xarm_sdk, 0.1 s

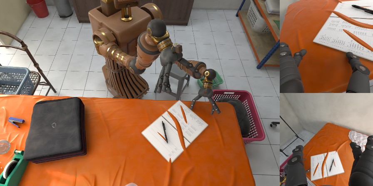R 736 -271 1302, 85 -16 -50, -18 -98 0, 126, tips 0 -76 145, 23 103 129, 0 74 146, -23 103 129. L 811 -24 833, 45 -69 -57, -89 -37 -27, 112, tips 0 66 145, 23 -100 131, 0 -63 147, -23 -103 129. Camera 928 -683 1878, -39 36 -84, 68 74 0
right.set_servo_cartesian([736.2, -271.1, 1302.4, 179.6, -60.1, -10.0])
right.set_gripper_position(850)
right.move_thumb(0.0, -76.0, 145.1)
right.move_index(23.0, 102.6, 129.0)
right.move_middle(0.0, 73.8, 146.3)
right.move_ring(-23.0, 102.7, 128.9)
left.set_servo_cartesian([810.8, -23.9, 833.1, -154.9, -50.9, -87.7])
left.set_gripper_position(754)
left.move_thumb(0.0, 66.3, 145.2)
left.move_index(23.0, -100.4, 131.2)
left.move_middle(0.0, -63.3, 146.9)
left.move_ring(-23.0, -102.6, 129.0)

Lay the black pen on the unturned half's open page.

right.set_servo_cartesian([737.4, -271.6, 1301.6, 179.7, -60.1, -10.1])
right.move_thumb(0.0, -75.9, 145.2)
right.move_index(23.0, 102.0, 129.6)
right.move_middle(0.0, 73.7, 146.4)
right.move_ring(-23.0, 102.6, 128.8)
left.set_servo_cartesian([804.6, -44.2, 829.6, -153.8, -50.9, -91.6])
left.set_gripper_position(774)
left.move_thumb(0.0, 68.7, 144.9)
left.move_index(23.0, -103.1, 128.6)
left.move_middle(0.0, -63.6, 146.9)
left.move_ring(-23.0, -103.0, 128.5)
